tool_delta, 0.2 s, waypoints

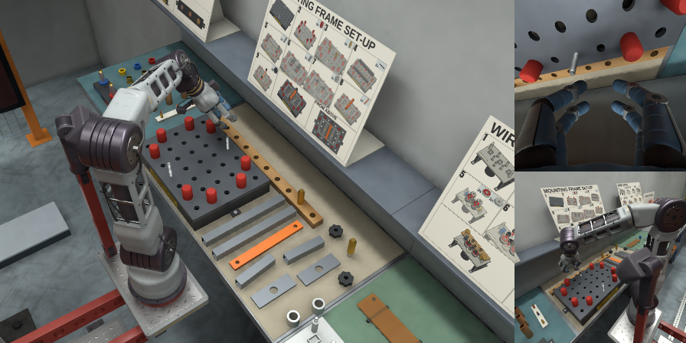R -95 1017 1178, 50 84 19, -36 0 93, 36, tips 19 -26 146, 18 26 146, -18 25 146, -18 -25 146. Base. Camera 1161, 0 73 68, 100 0 0

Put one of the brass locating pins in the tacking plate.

R484449513500500500496t500503500i500495500m500496500r500505499 B500500500
